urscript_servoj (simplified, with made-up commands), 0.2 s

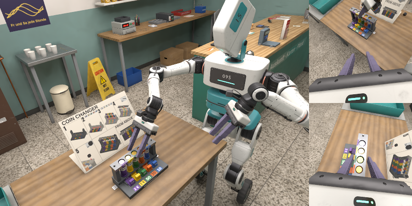R joints 93 24 -95 67 -116 64 56, 733 -181 137, 61 -6 -79, -10 -99 0, 56. L joints 80 45 -53 106 -95 86 8, 528 128 246, 39 -43 -82, -75 -66 -1, 45. Torso joints 310. Base. Camera 1215 419 878, -63 -57 -53, -64 76 -6
right: servoj([1.6306, 0.4268, -1.6564, 1.1680, -2.0310, 1.1199, 0.9721])
right: rq_move(144)
left: servoj([1.3919, 0.7911, -0.9286, 1.8570, -1.6626, 1.4938, 0.1460])
left: rq_move(165)
set_torso([0.310])
set_base([0.000, 0.000, 0.0000])

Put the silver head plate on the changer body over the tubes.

right: servoj([1.6310, 0.4274, -1.6565, 1.1694, -2.0313, 1.1201, 0.9728])
right: rq_move(131)
set_base([0.000, 0.000, -0.0003])
